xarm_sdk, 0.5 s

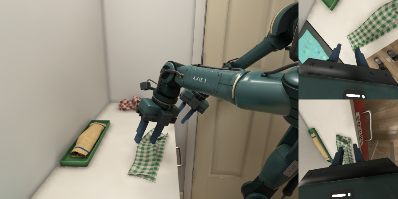R 481 -115 867, 56 -1 -83, -83 1 -56, 30. L 588 142 908, 37 1 -93, -76 -57 -31, 44. Base. Camera 518 662 1208, 11 -94 -32, -99 -11 0
right.set_servo_cartesian([481.2, -115.3, 867.1, -146.1, 0.0, -90.7])
right.set_gripper_position(234)
left.set_servo_cartesian([588.4, 142.4, 908.4, -161.3, -11.9, -57.3])
left.set_gripper_position(337)
base.move(0.0, 0.0, 0.0)

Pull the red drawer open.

right.set_servo_cartesian([435.1, -127.7, 812.3, -139.6, -0.1, -90.0])
left.set_servo_cartesian([588.4, 142.4, 908.3, -161.3, -11.9, -57.3])
base.move(0.2, 0.0, 0.0)
